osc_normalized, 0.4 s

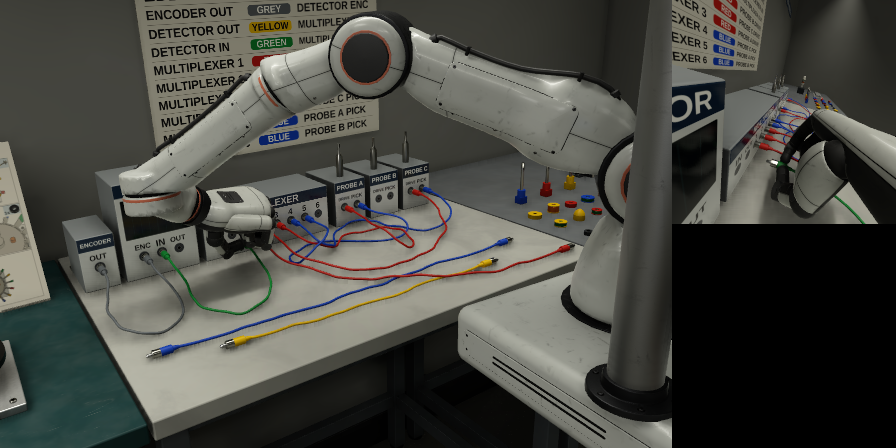R 686 289 39, 41 -25 -88, 1 -96 28, 0, tips 25 50 154, 27 77 157, 9 64 89, -14 60 80, -31 59 72. Base. Camera -387 652 482, 83 -43 -34, -47 -88 -4

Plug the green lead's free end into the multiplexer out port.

[0.186, 0.004, -0.002, 0.000, 0.044, 0.036, 0.99, -0.001, 0.000, 0.006, 0.000, 0.000, 0.000, 0.000, 0.000, 0.007, 0.000, 0.000, 0.000, -0.004, 0.000, 0.007, 0.000, 0.000, 0.000]
